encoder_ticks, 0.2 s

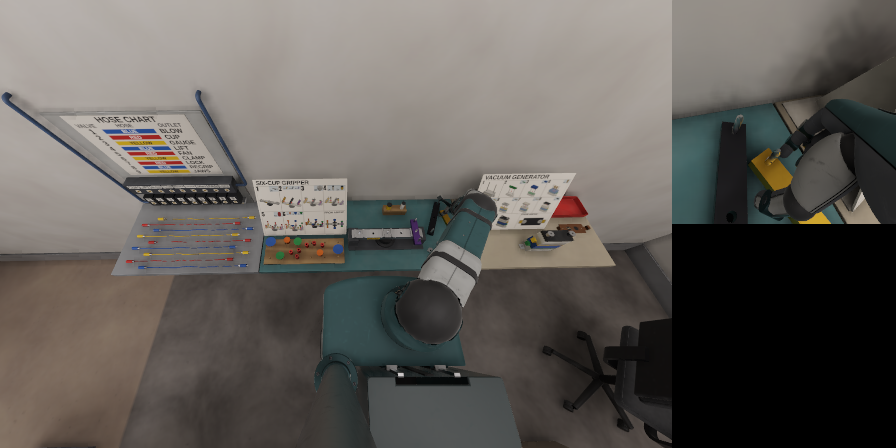R joints 38 96 50 -1 21, 607 -396 34, 13 17 -98, 57 -82 -7, 28, tips 15 17 124, 15 76 125, 7 44 74. Torso joints 964. Head 0 62. Camera 5 173 1037, 47 0 -88, 0 -100 0
2482,3140,2617,2041,2287,28,15,17,124,15,76,125,7,44,74,964,2048,2754

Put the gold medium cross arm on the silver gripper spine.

2503,3091,2718,1961,2334,27,15,18,124,15,77,125,7,44,73,964,2049,2754
